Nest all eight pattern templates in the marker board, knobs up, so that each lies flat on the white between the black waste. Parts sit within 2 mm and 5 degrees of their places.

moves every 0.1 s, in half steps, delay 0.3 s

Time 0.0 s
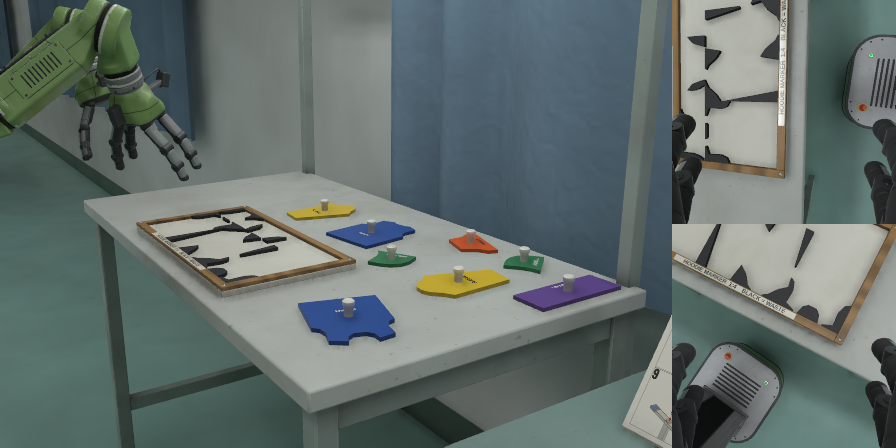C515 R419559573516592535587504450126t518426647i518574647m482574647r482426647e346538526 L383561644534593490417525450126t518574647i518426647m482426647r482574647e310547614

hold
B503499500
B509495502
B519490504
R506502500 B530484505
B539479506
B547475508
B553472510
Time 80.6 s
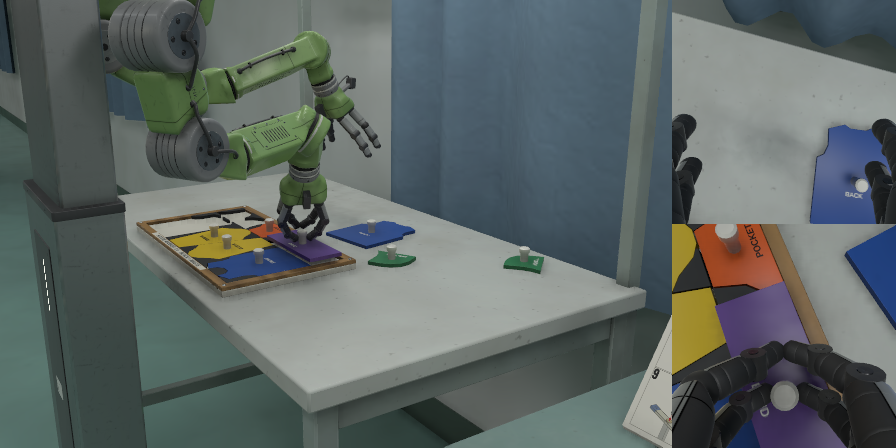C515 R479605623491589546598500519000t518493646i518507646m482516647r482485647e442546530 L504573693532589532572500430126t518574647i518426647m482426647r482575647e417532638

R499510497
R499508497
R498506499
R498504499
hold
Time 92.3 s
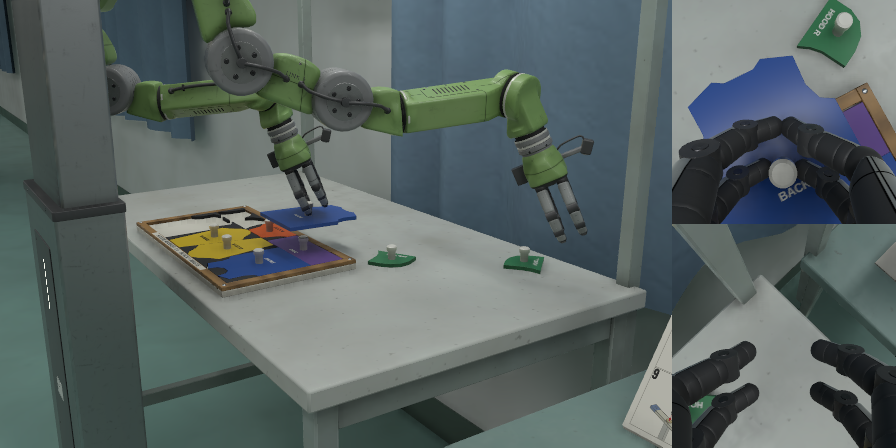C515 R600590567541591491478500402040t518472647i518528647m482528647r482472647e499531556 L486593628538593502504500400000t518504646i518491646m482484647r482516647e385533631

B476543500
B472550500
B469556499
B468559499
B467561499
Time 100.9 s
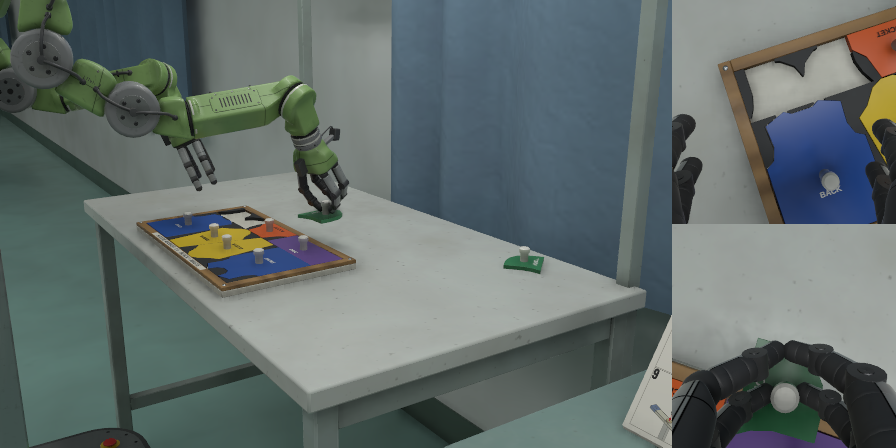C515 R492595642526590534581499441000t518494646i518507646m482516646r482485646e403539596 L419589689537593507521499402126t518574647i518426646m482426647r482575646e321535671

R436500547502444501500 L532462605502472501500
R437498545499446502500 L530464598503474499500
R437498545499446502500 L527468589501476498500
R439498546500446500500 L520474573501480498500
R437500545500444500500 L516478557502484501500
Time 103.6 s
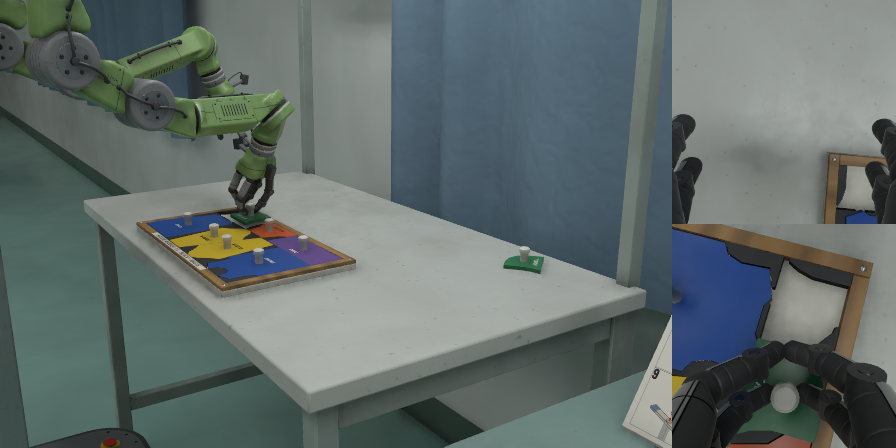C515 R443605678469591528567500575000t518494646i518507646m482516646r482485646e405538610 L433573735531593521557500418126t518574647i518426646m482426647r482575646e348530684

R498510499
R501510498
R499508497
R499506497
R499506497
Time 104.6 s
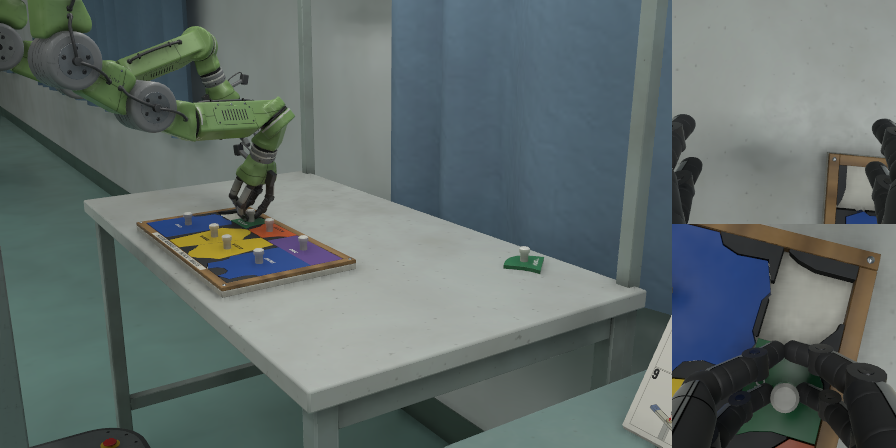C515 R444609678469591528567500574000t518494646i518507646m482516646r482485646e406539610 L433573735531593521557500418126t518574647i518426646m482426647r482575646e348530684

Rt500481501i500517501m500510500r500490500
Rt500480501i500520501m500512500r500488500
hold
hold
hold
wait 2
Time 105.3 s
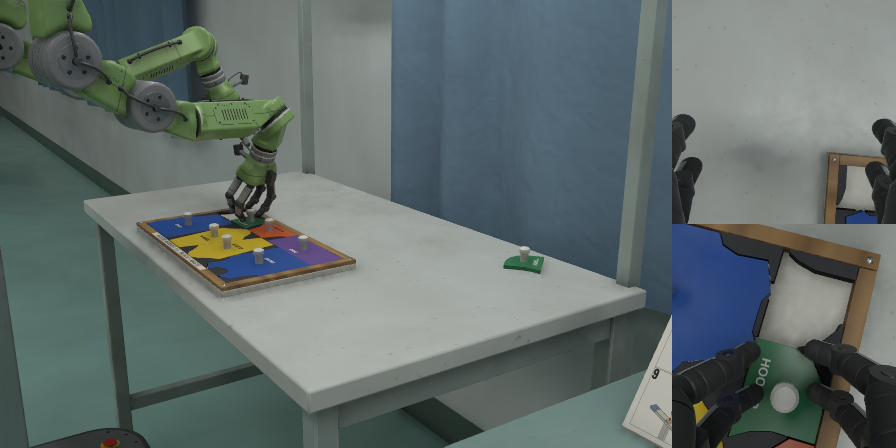C515 R444609678469591528567500575035t518474647i518525647m482526646r482474646e406539610 L433573735531593521557500418126t518574647i518426646m482426647r482575646e348530684

hold
R498496499
R498494499
R501482496500502500500
R505464493500506500500
R517446487500514500500
R534438476502528501500
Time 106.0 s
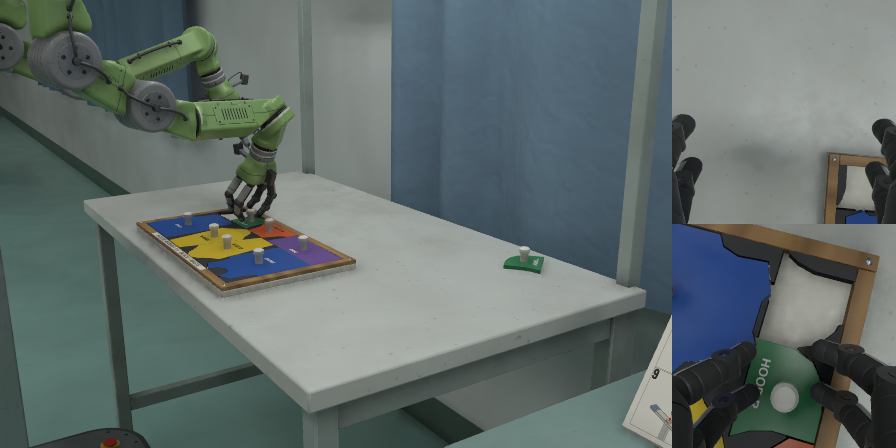C515 R443608678469591528567500574040t518472647i518528647m482528646r482472646e405539610 L433573735531593521557500418126t518574647i518426646m482426647r482575646e348530684

R552448463502540501500
R561468454499548502500
R570484453500554500500
R573494452502556501500
R572500449502556501500
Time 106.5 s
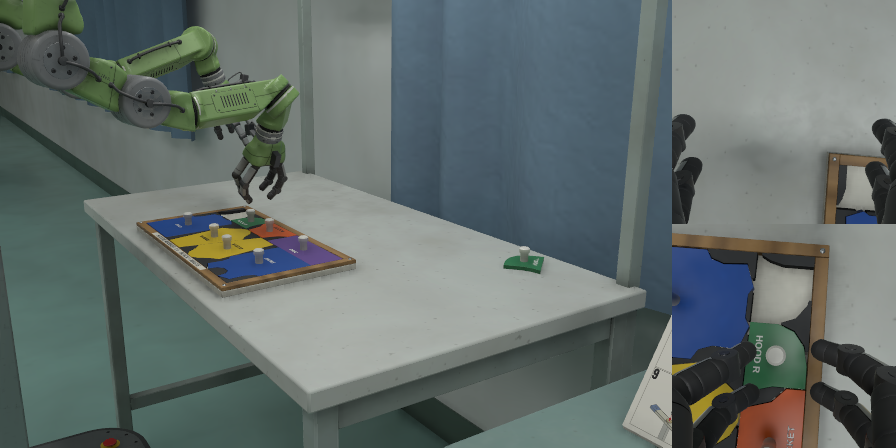C515 R452596672476590535582500557040t518472647i518528647m482528646r482472646e404536606 L433573735531593521557500418126t518574647i518426646m482426647r482575646e348530684

R570500449500556500500
R569500451501556498500
R571498451501556498500
R572500449501556498500
R572500449501556498500
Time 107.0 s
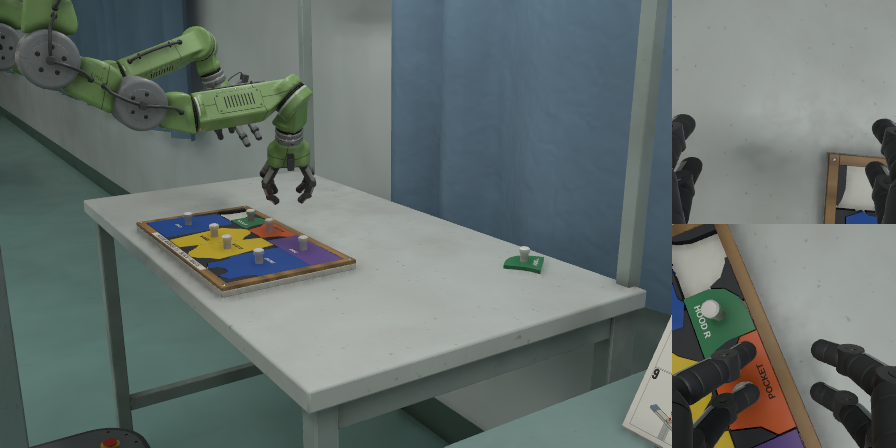C515 R471595660494590543599501511040t518472647i518528647m482528646r482472646e405536600 L433573735531593521557500418126t518574647i518426646m482426647r482575646e348530684

R570500449501556498500
R570500449501556498500
R570500449501556498500
R570500449501556498500
R570500449499556497500
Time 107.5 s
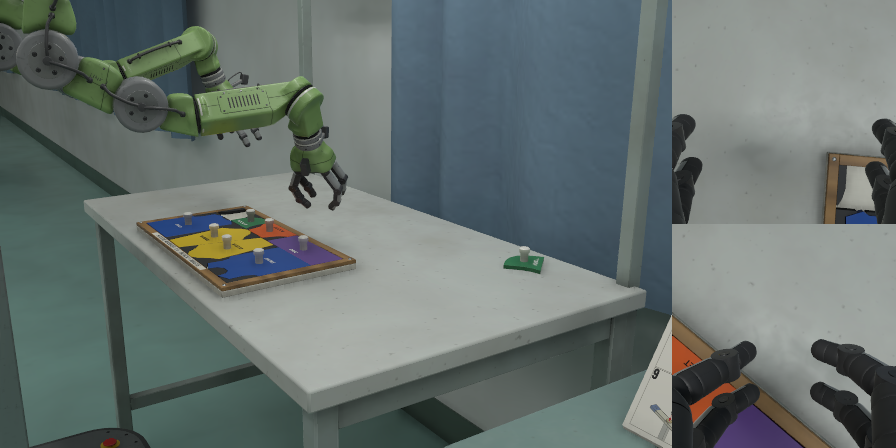C515 R491595647516589542593501462040t518472647i518528647m482528646r482472646e407536597 L433573735531593521557500418126t518574647i518426646m482426647r482575646e348530684

R568502448498556499500
R569502446499556497500
R568500448501556498500
R568502448501556498500
R568500448499556497500
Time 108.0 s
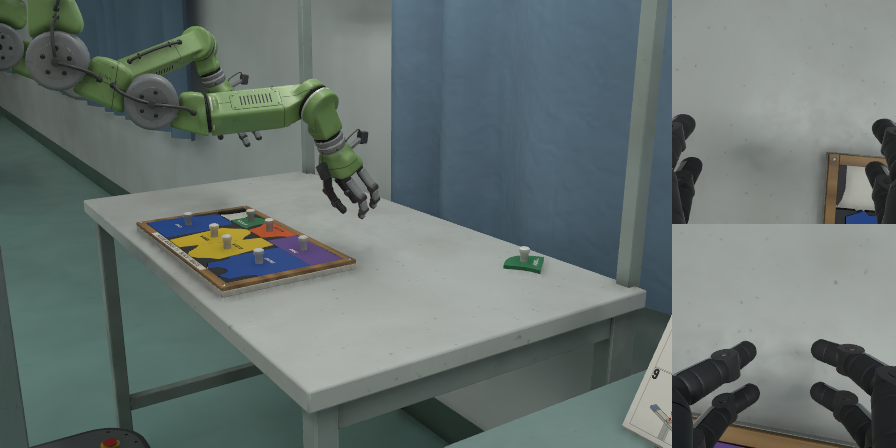C515 R510596633534589529563501422040t518472647i518528647m482528646r482472646e413535596 L433573735531593521557500418126t518574647i518426646m482426647r482575646e348530684

R568502448499556497500
R568502448499556497500
R563502450499554497500
R558502453499550497500
R549502460499542497500
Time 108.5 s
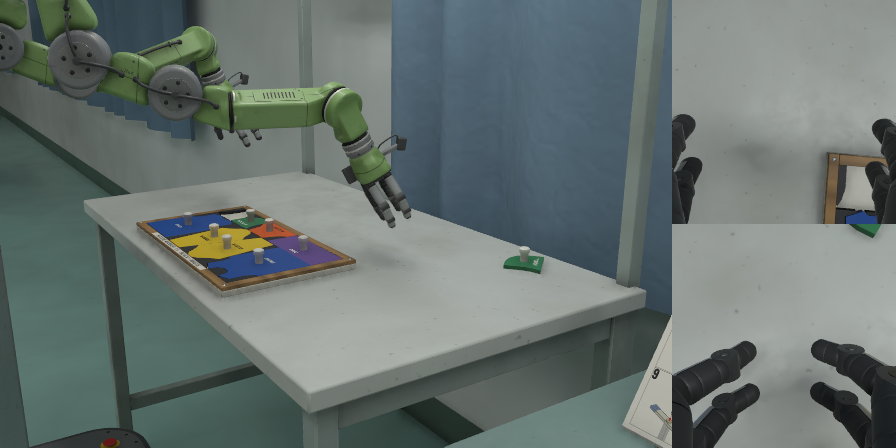C515 R528597619545589509518501402040t518472647i518528647m482528646r482472646e424531597 L433573735531593522557500418126t518574647i518426646m482426647r482575646e348530684

R539500468498534499500
R525498479498524499500
hold
R498498499
hold
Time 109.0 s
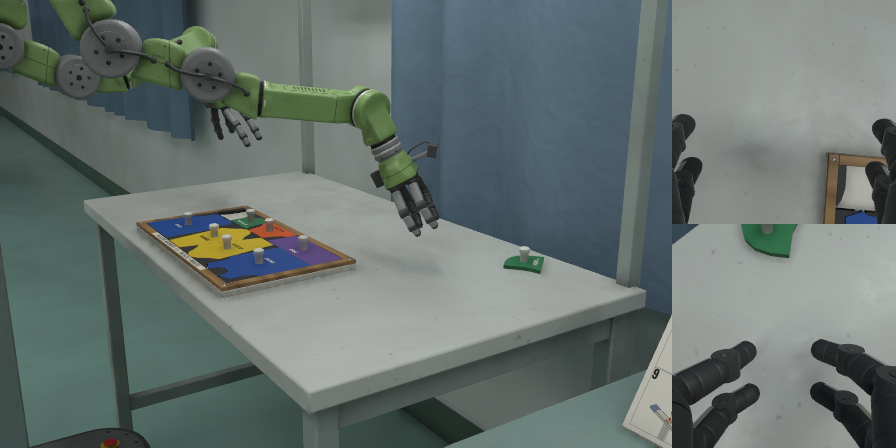C515 R542598608546589491480500402040t518472647i518528647m482528646r482472646e439523599 L433573735531593522557500418126t518574647i518426646m482426647r482575646e348530683

hold
hold
hold
R497500501
hold
R496498501
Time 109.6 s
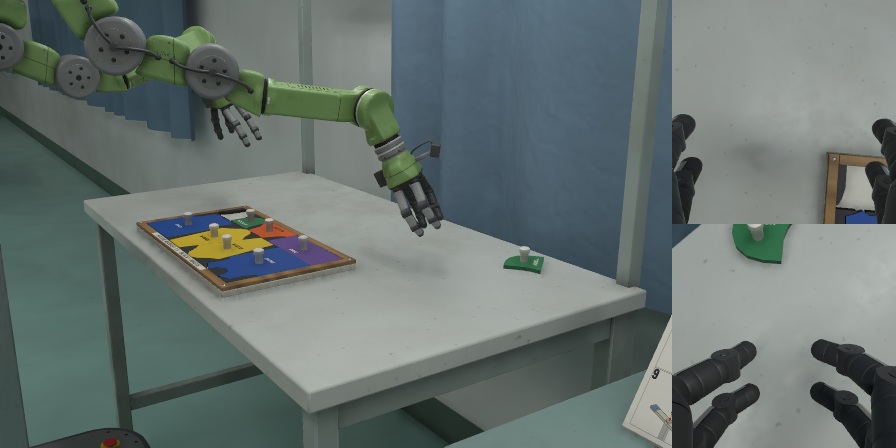C515 R543598607546588490478500402040t518472647i518528647m482528646r482472646e441522599 L433573735531593522557500418126t518574647i518426646m482426647r482575646e348530683

hold
hold
hold
B506496500
B516489500
B527480500
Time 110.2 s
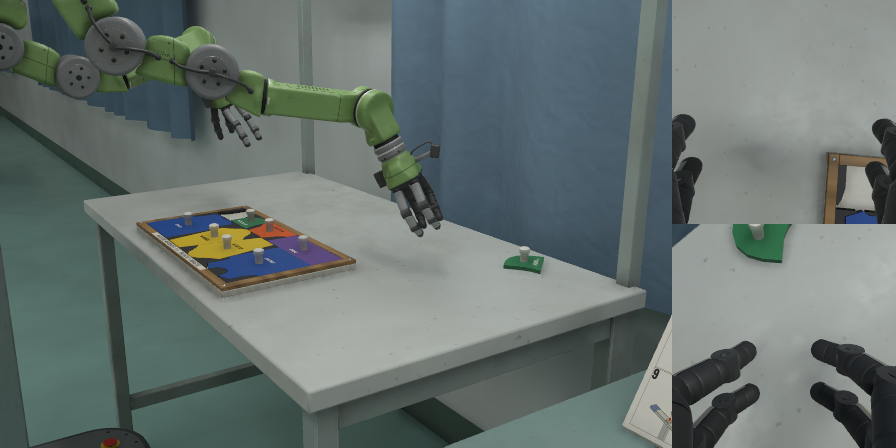C515 R543598607546588490478500402040t518472647i518528647m482528646r482472646e441522600 L433573735531593522557500418126t518574647i518426646m482426647r482575646e348530683

B536473500
B544468499
B549465499
B550464499
B547465500
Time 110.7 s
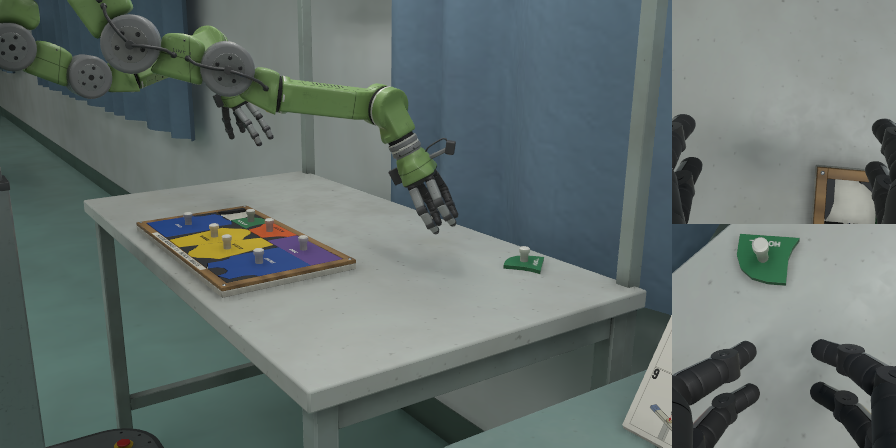C515 R553597607546588490478500402040t518472647i518528647m482528646r482472646e453522599 L443573734531593521557499418126t518574647i518426646m482426647r482575646e360530683

B542469500
B534475500
B525482500
B514490500
hold
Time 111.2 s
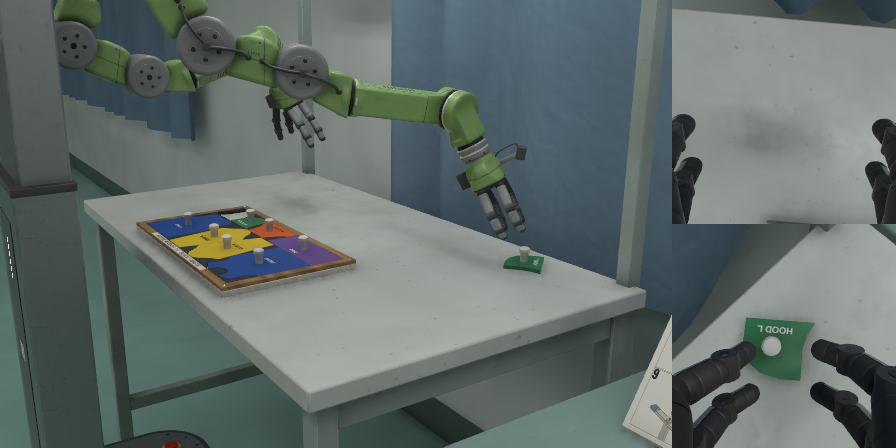C515 R585599603545588490478500403040t518472647i518528647m482528646r482472646e482522595 L476574730530593522557500418126t518574647i518426646m482426647r482575646e389530679

hold
hold
hold
hold
hold
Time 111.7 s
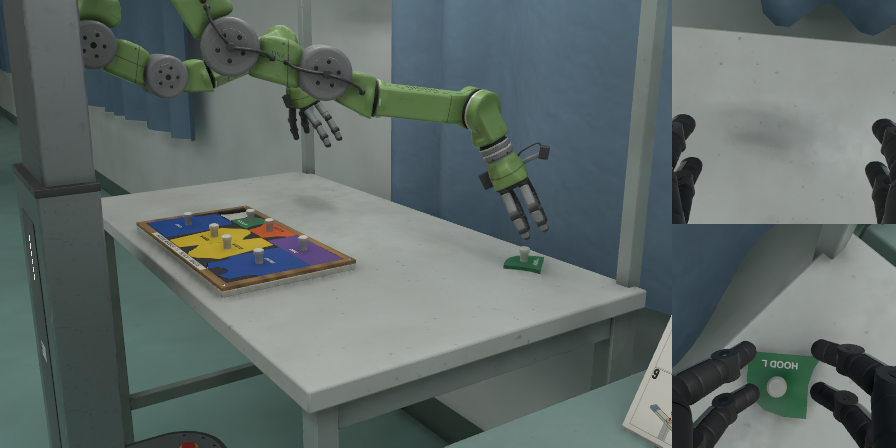C515 R593598602546588490478500403040t518472647i518528647m482528646r482472646e490522594 L484573730531593521557500418126t518574647i518426646m482426647r482575646e398530678

hold
hold
hold
hold
hold
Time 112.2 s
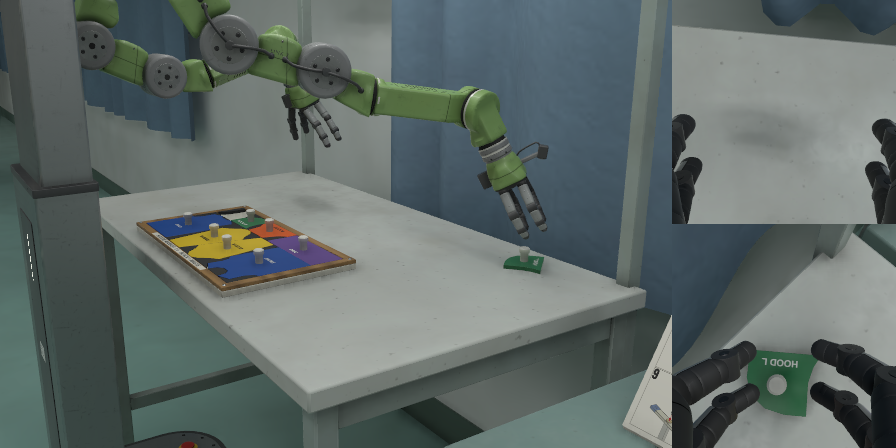C515 R593598602546588490478500403040t518472647i518528647m482528646r482472646e491522595 L484574730531593521557500418126t518574647i518426646m482426647r482575646e398530679

hold
hold
hold
hold
R500518506t500503500i500497500m500498500r500502500
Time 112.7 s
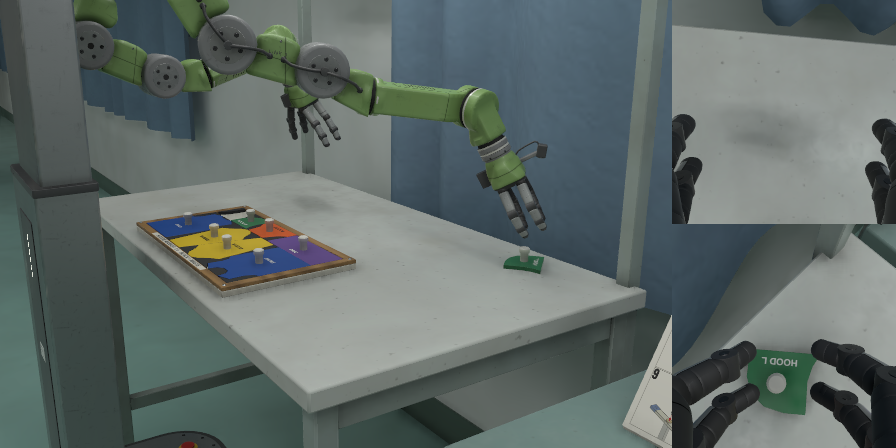C515 R593598602546588490478500403040t518472647i518528647m482528646r482472646e491522594 L483573730531593521557500418126t518574647i518426646m482426647r482575646e398530679

R502542511500498500500t500506500i500495500m500495500r500505500
R502554511i500495500
R502552507t500506500i500495500m500495500r500505500
R499538502t500506500i500495500m500495500r500505500
R496522501t500506500i500495500m500495500
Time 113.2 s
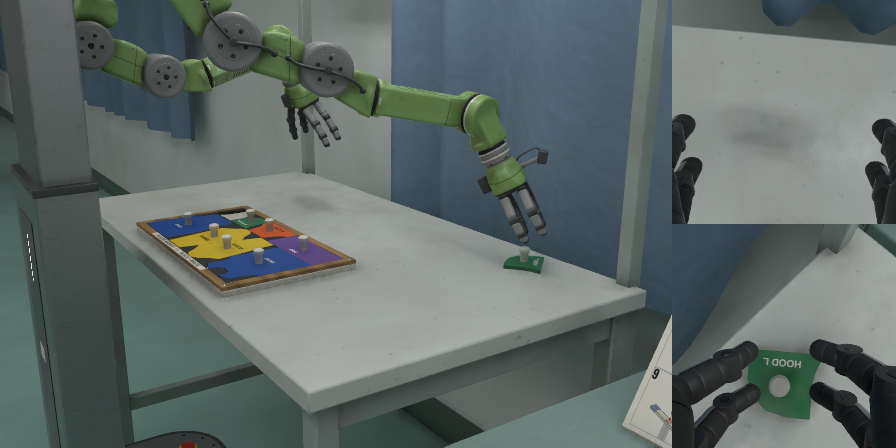C515 R593602603546588490478500402035t518475647i518526647m482527646r482474646e493521595 L483573730531593521557500418126t518574647i518426646m482426647r482575646e398530679

R494508500t500506500i500495500m500495500r500505500
R494500500t500506500i500495500m500495500r500504500
Rt500506500i500495500m500495500r500504500
Rt500506500i500494500m500495500r500505500
Rt500506500i500494500m500495500
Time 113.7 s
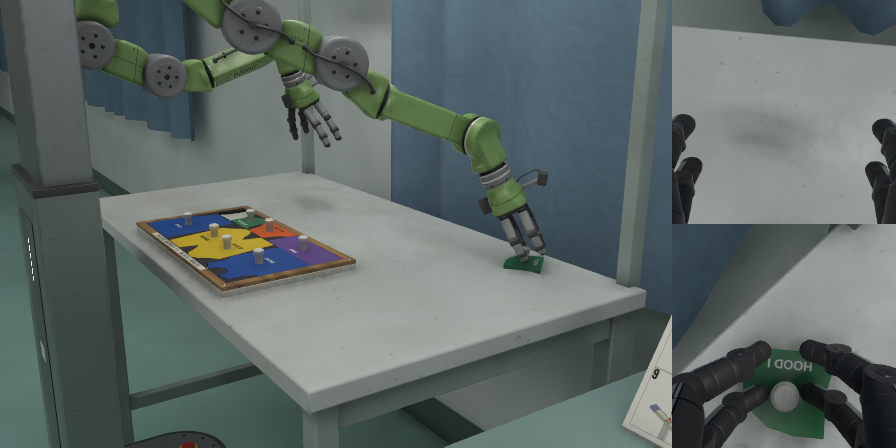C515 R594612604546588490478500402019t518484647i518519647m482519646r482481646e499519597 L484573730531593521557500418126t518574647i518426646m482426647r482575646e398530679

Rt500506500i500494500m500501500r500499500
Ri500494500m500501500r500499500
Ri500494500
Rt500502499i500498499m500498499r500502499
Rt500506497i500492496m500490497r500510497
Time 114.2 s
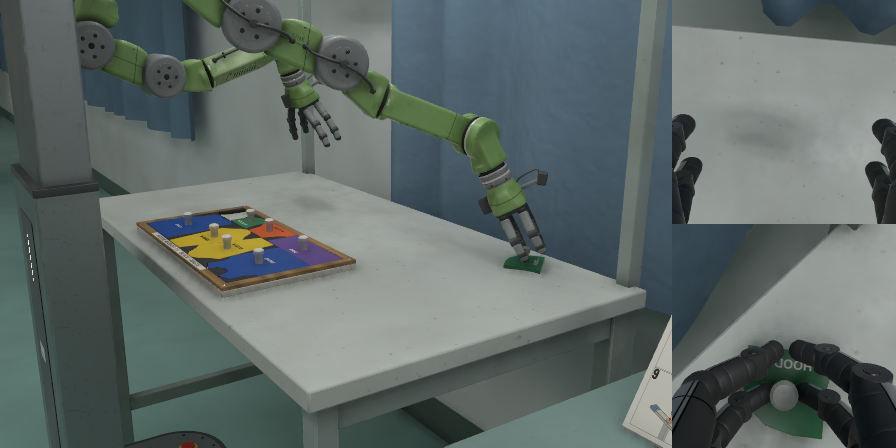C515 R594612604546588490479500402002t518494647i518511647m482516647r482483647e499519597 L484573730531593521557500418126t518574647i518426646m482426647r482575646e398530679

Rt500507496i500491495m500489496r500511496
Rt500505498i500495497m500494498r500506498
Ri500495498
R496494499e496506501
R496486499t500503498i500495498m500494498e488516498
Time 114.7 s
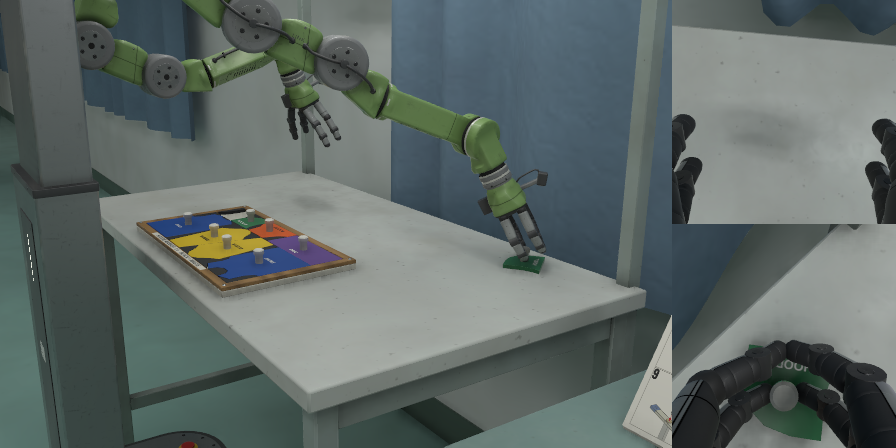C515 R594612604546588490479500402000t518496646i518508646m482515646r482484646e499519597 L484573730531593521557500418126t518574647i518426646m482426647r482575646e398530679

R496476499
R494462500i500495498
R494450500
R494442500t500503499
R496444501
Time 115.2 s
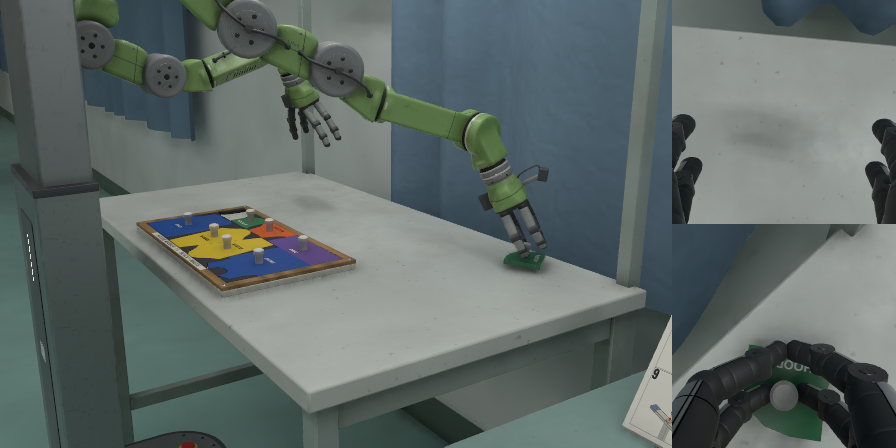C515 R594609604546588490479500402000t518496646i518509646m482515647r482484646e496521596 L484573730531593521557500418126t518574647i518426646m482426647r482575646e398530679

R497464501i500496498
hold
R498496499
hold
hold
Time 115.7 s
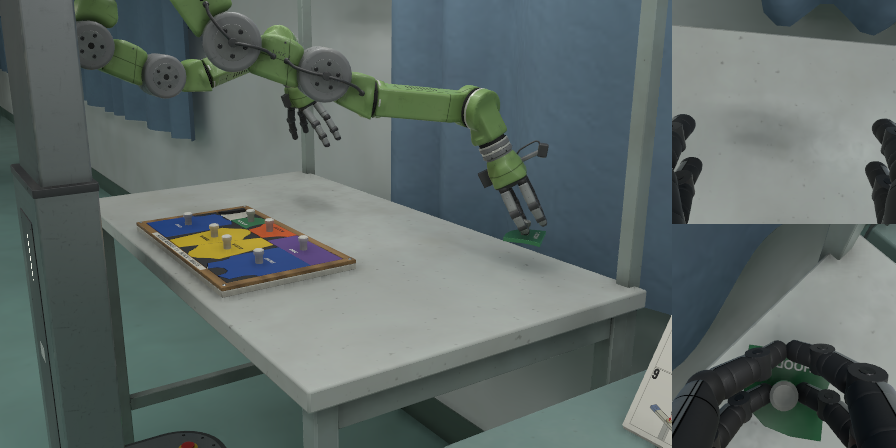C515 R594598604546588490479500402000t518496646i518509646m482515647r482484646e491524595 L483573730531593521557500418126t518574647i518426646m482426647r482575646e398530679

hold
hold
Rt500502498
R498496499
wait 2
Rt500503499
hold
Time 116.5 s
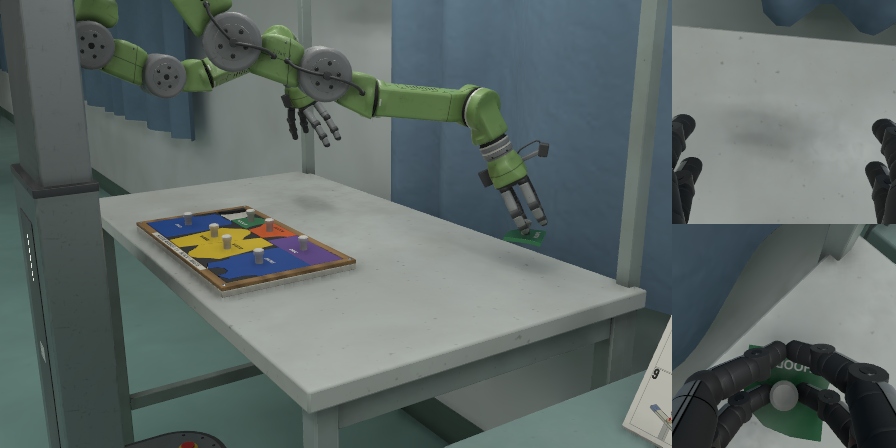C515 R594598604546588490479500402000t518496646i518508646m482515647r482484646e491524595 L483573730531593521557500418126t518574647i518426646m482426647r482575646e398530679

R485492505500492500500 L484498514500496500500
R466482518500476500500 L463498538500488500500
R444480533500460500500 L442498562501480498500
R427486542501450498500i500497499 L425500577501476498500
R419494547500444500500 L417498587503472499500
R418498549500442500500t500502499 L417498589503472499500
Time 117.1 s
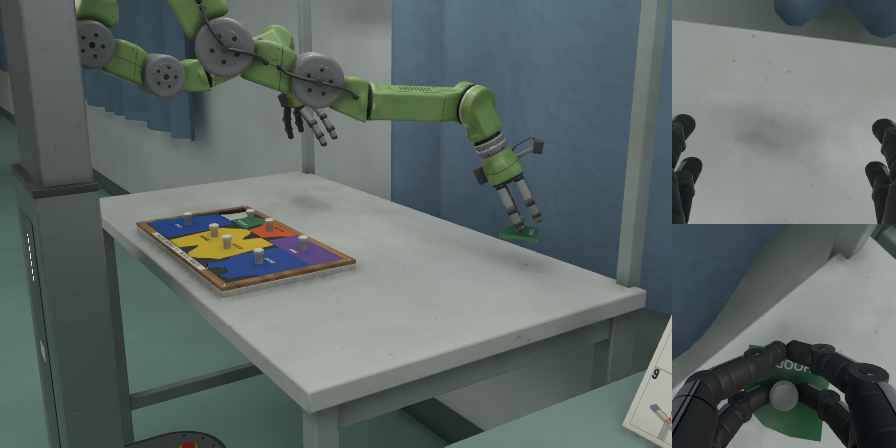C515 R590596606546588495489500401000t518496646i518508646m482515647r482484646e487526595 L479573735529593523562500421126t518574647i518426646m482426647r482575646e397530679

R421498548500440500500 L419498590503472499500
R419502547500440500500 L421500590503472499500
R421502548500440500500 L419500588502470501500
R418502549499440502500 L417500587502470501500
R417500547499440502500 L421498584502472501500
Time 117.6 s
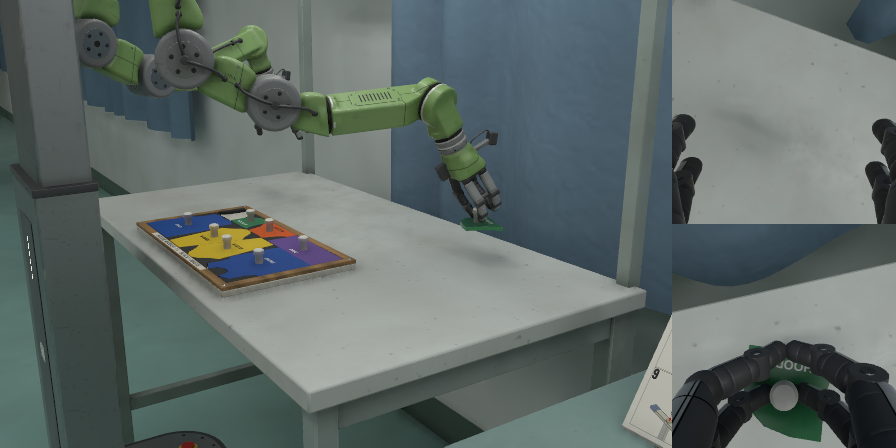C515 R570594619544588517538499407000t518496646i518509646m482515647r482484646e469536591 L459573757525592530579499438126t518574647i518426646m482426647r482575646e392530682

R417500547501440503500 L427498578504476499500
R417500547502440501500 L438498565504478499500
R417500547502440501500e475510499 L449498552502482501500
R418500545499440502500e480508501 L466498535502488501500
R418500545499440502500e484506503 L484498515
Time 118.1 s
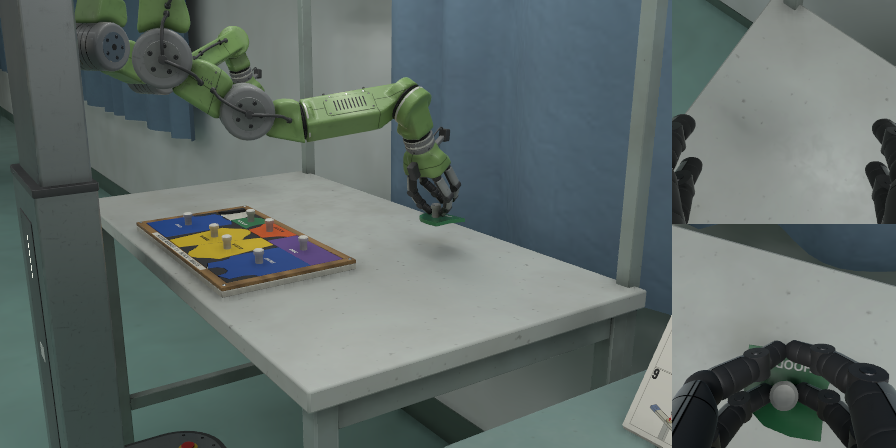C515 R549595632529588536579499439000t518495646i518509646m482515647r482484646e457539590 L439573779517591536591499458126t518574647i518426646m482426647r482575646e391529689

R418500545501440503500
R416502544501440503500
R416500544499440502500
R414500543499440502500t500503499
R417500542501440503500
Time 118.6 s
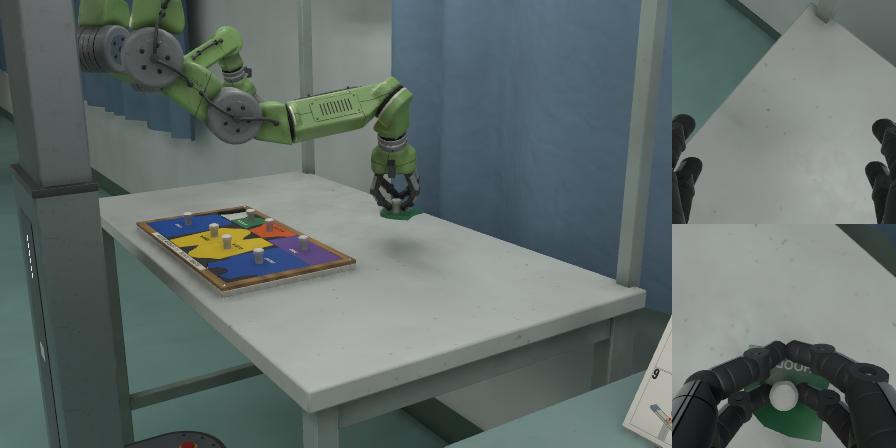C515 R528595644507588546599499486000t518495646i518509646m482515647r482484646e450541590 L433573785514591538594500465126t518574647i518426646m482426647r482575646e391529693

R417500542501440503500
R417500542499440502500
R416502540499440502500
R417500540501440503500
R417500540501440503500
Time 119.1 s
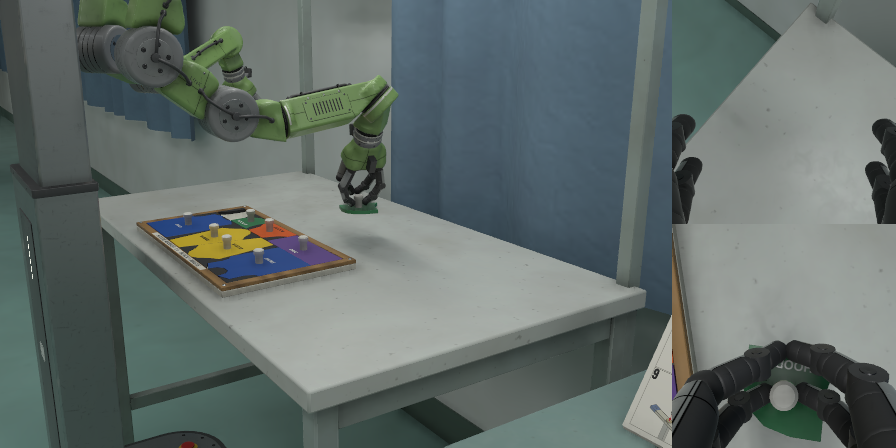C515 R506595655483589543593499538000t518496646i518509646m482515647r482484646e448541592 L433573785514591538594500465126t518574647i518426646m482426647r482575646e391529693

R419500541500442500500
R420500539500442500500
R418498538499442502500
R420498539499440502500
R421500537499440502500
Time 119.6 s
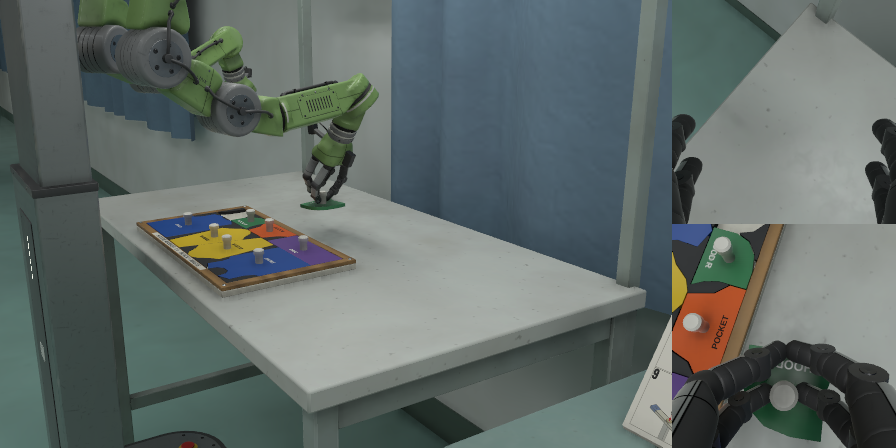C515 R485595665464589528561500579000t518496646i518509646m482515647r482484646e448539597 L433573785514591538594500465126t518574647i518426646m482426647r482575646e391529693

R421500537502442501500
R421498537502442501500
R421498537502442501500
R423498538499442502500
R425498537499442502500
